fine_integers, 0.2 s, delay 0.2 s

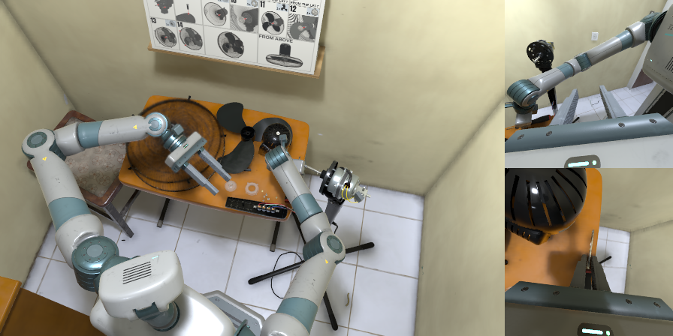R 740 11 676, 34 -11 -93, 26 -94 21, 13. L 456 133 996, -17 -93 -34, -97 8 24, 53. Base. Camera 37 -262 2259, 36 24 -90, 50 -87 -3
73999,1105,67623,29022,4342,4912,1250,45628,13271,99603,14682,-13493,7503,5300,0,0,0

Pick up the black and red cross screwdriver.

73990,1085,67626,29024,4346,4902,50,45635,13272,99602,14685,-13493,7501,5300,-2,-4,5
